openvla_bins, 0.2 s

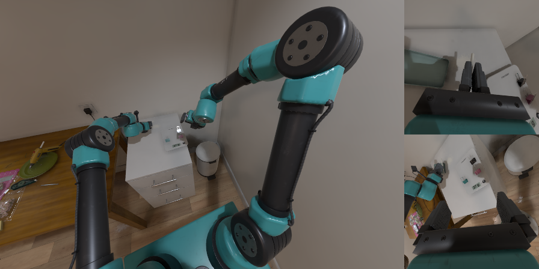R -59 -66 737, -40 15 91, 90 27 35, 94. L -400 -82 1029, 26 -28 92, 96 -1 -27, 6. Camera 1499, 0 -66 -75

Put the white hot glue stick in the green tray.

128 128 128 128 128 128 255 121 126 130 122 109 108 1
